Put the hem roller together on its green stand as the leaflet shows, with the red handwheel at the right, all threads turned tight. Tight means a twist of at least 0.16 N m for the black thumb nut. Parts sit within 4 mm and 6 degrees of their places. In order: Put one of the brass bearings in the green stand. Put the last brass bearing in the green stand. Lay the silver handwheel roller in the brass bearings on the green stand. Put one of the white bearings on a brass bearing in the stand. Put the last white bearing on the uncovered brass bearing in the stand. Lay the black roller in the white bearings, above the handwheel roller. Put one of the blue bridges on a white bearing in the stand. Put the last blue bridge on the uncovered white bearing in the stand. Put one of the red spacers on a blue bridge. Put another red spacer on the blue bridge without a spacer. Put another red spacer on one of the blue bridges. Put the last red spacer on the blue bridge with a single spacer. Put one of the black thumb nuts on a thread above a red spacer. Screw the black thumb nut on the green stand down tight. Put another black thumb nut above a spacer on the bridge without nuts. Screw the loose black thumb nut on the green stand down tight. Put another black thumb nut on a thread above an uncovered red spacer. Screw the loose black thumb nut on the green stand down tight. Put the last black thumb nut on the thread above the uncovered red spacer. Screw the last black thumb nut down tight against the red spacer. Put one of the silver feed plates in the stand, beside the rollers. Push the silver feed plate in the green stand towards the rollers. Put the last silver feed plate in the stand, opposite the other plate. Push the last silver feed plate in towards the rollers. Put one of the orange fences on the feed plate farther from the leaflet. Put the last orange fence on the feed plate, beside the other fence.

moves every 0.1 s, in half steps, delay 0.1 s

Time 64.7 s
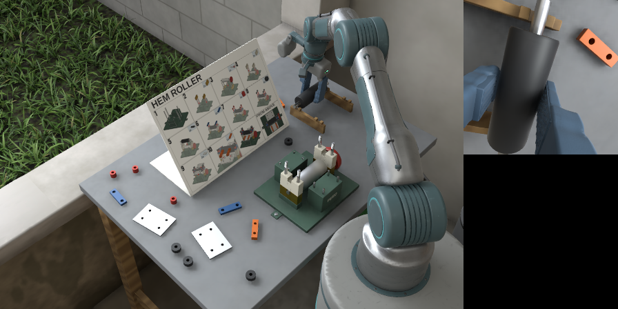C546 R556787596493599508431489572043e573679506

R492424441
R490434423
R489446411
R489450408
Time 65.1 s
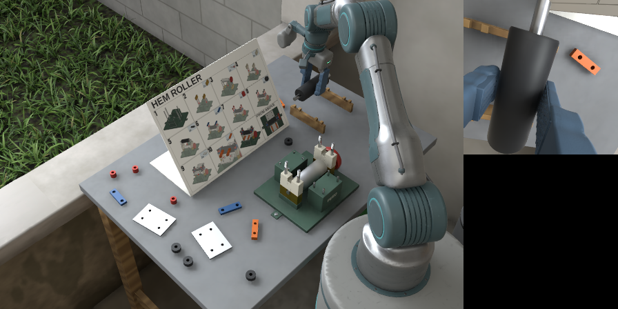C546 R555773585493599508431489572043e572663497

R489454408
R488456407
R488460404
R488462404
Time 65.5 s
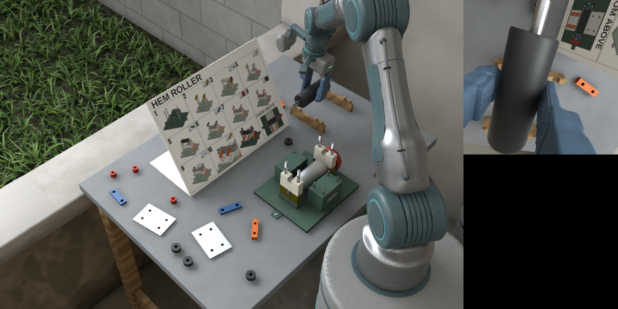C546 R552764566493599508431489572043e572647483

R488464404
R488464404
R488466404
R487470401
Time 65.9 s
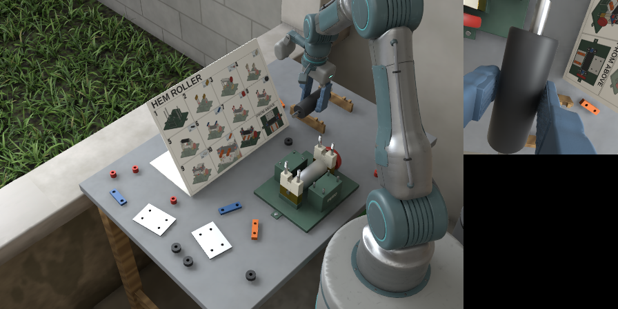C546 R550757547493599508431489572043e572635468

R488472401
R486474400
R486478400
R486486403
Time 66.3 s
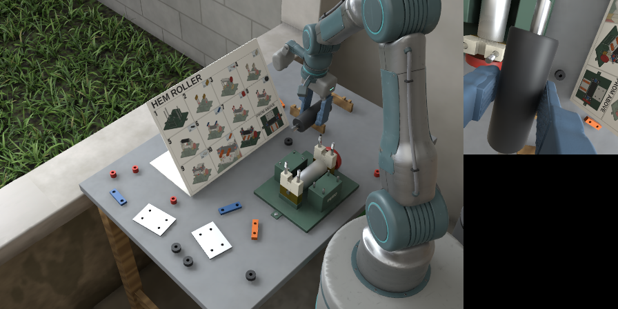C546 R547752527493599508431489572043e573627452

R488496407
R488508416
R492520438
R496528466
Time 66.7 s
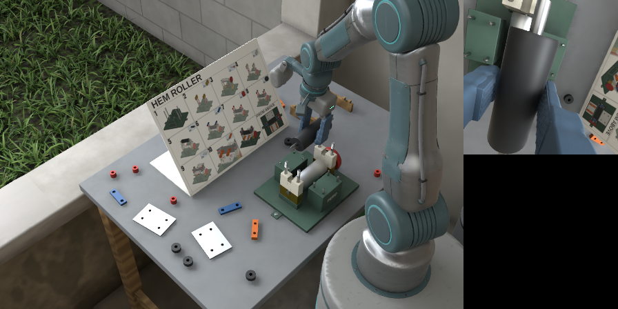C546 R545752508493599508431489572043e575622439

R498518487
R501504496
hold
hold
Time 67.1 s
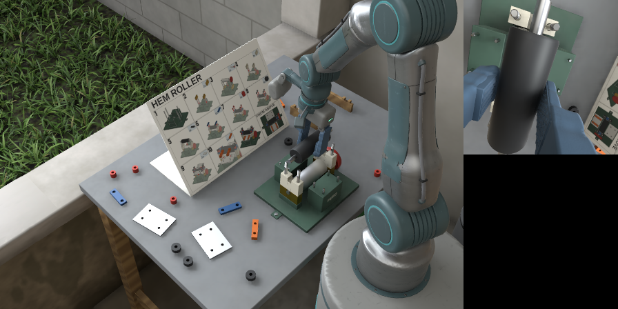C546 R544756504493599507431490572043e574623439

R500522497
R500546497
R500548497
R501530496
